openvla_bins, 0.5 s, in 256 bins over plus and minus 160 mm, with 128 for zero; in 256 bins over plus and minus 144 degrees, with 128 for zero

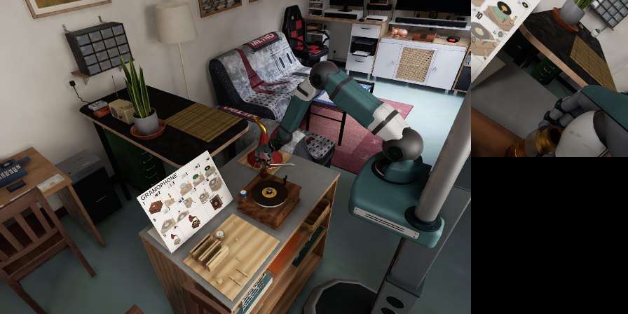R 143 33 1467, 7 80 60, -69 -39 61, 30, tips 15 24 124, 25 68 125, 6 68 125. Base. Camera 1107, -7 -79 -60

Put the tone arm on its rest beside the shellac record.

128 129 129 127 129 131 38 128 125 129 128 130 129 129 130 129 128 128 128
